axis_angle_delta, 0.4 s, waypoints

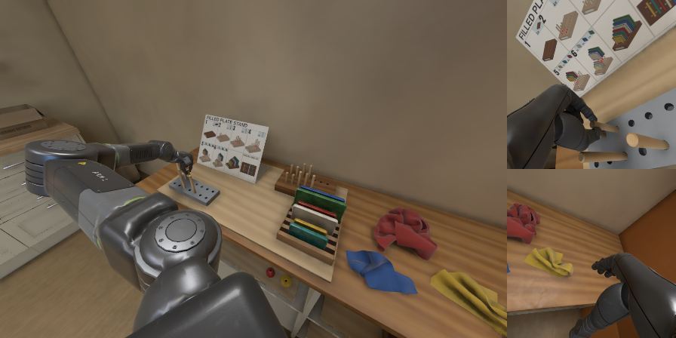R 501 -189 313, 0 0 -100, 100 0 0, 96, tips 15 -12 123, 21 106 124, 4 106 125, -13 107 122, -28 104 102. L 94 821 112, -6 17 -98, -78 -63 -6, 0, tips 15 -35 124, 16 -57 125, 6 -44 73, -10 -40 64, -21 -39 58. Base. Head 60 36. Camera 43 78 612, 40 70 -59, 86 -51 -2

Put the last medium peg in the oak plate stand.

right position: 0.0 0.0 0.0
left position: 0.2 0.0 0.0; gripper: 0.0; thumb: 0.2 -1.4 -0.4; index: 0.3 1.4 -0.5; middle: 0.0 0.0 -0.4; ring: 0.0 0.0 -0.4; little: 0.0 0.0 -0.4
base: 0.0 0.0 0.0
